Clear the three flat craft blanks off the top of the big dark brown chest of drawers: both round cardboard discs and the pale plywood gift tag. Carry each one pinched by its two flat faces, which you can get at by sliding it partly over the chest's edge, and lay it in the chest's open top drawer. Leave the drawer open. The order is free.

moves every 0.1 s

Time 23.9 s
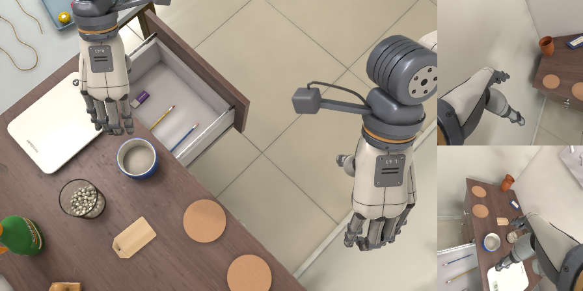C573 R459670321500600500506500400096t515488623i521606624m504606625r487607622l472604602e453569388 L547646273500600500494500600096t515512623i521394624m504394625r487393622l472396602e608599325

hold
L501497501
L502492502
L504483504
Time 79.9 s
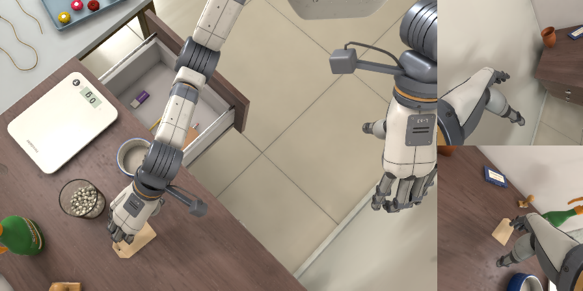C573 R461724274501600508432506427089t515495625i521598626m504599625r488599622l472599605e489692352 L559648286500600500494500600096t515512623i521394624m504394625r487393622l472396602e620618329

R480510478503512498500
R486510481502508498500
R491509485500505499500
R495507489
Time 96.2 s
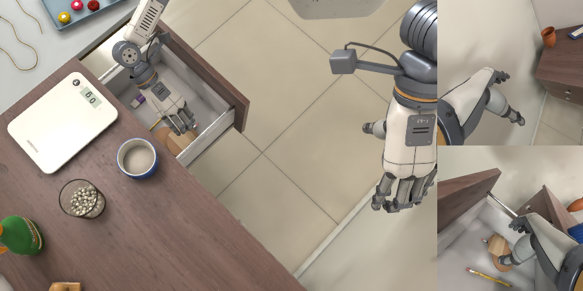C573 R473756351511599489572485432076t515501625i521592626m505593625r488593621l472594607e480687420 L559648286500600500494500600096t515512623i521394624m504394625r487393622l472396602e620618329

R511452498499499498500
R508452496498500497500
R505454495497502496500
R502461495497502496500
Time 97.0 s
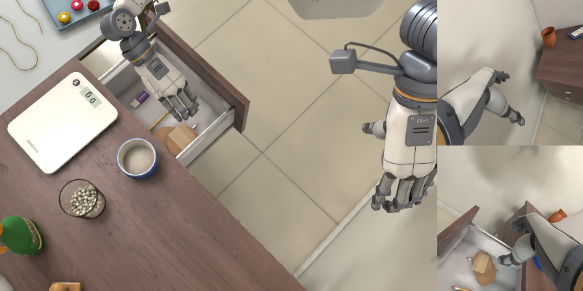C573 R476725347516597484569477431076t515501625i521592626m505593625r488593621l472594607e478679427 L559648286500600500494500600096t515512623i521394624m504394625r487393622l472396602e620618329

Re503504499
hold
hold
hold
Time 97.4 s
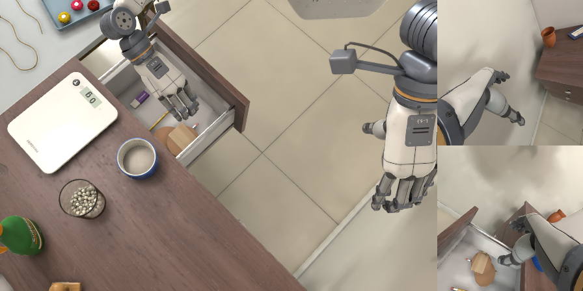C573 R476724347517597483568477431076t515501625i521592626m505593625r488593621l472594607e479680427 L559648286500600500494500600096t515512623i521394624m504394625r487393622l472396602e620618329

hold
hold
hold
hold
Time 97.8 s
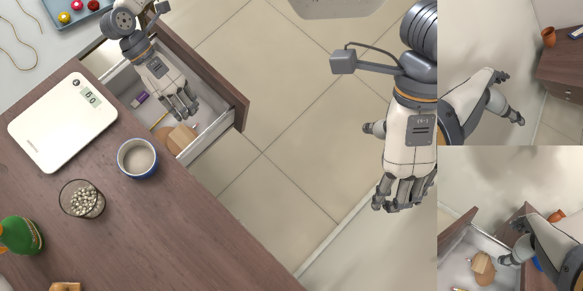C573 R476724347517597483568477431076t515501625i521592626m505593625r488593621l472594607e479680427 L559648286500600500494500600096t515512623i521394624m504394625r487393622l472396602e620618329

hold
hold
hold
hold
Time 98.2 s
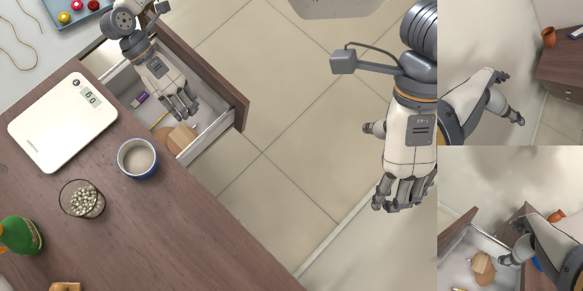C573 R476724347517597483568477431076t515501625i521592626m505593625r488593621l472594607e479680427 L559648286500600500494500600096t515512623i521394624m504394625r487393622l472396602e620618329

done
